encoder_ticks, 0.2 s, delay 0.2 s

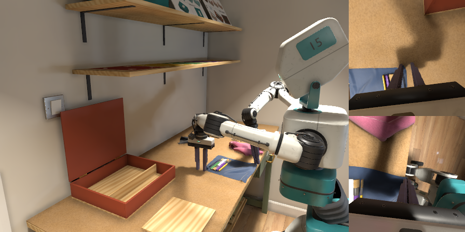R joints 118 46 -121 129 114 -72 -19, 281 -171 31, -23 4 -97, -97 -1 23, 2. L joints 100 5 -109 66 108 -79 -32, 522 10 13, -3 0 -100, 100 1 -3, 27. Torso joints 256. Base. Camera 30 1109 596, 49 -83 -25, -86 -51 -1
3396,2568,669,3519,3341,1230,1835,2,3188,2105,808,2804,3280,1152,1688,27,256,0,0,2048

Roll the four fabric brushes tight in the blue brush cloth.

3396,2568,669,3518,3342,1229,1835,0,3177,2093,812,2759,3276,1146,1660,27,256,0,0,2048
